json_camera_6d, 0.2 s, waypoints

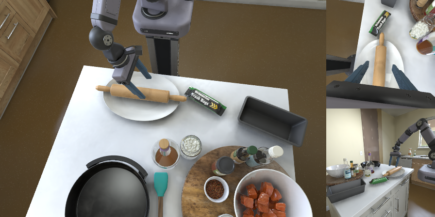R -76 -93 795, 40 43 81, -23 90 -37, 86. Camera 807, -5 -38 -92
{"arm": {"position": [-0.076, -0.093, 0.795], "rotation": [0.887, 0.039, -0.461, -0.232, 0.900, -0.370], "gripper": 0.086}}

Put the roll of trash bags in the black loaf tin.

{"arm": {"position": [0.017, -0.092, 0.770], "rotation": [0.858, 0.097, -0.504, -0.308, 0.883, -0.355], "gripper": 0.086}}
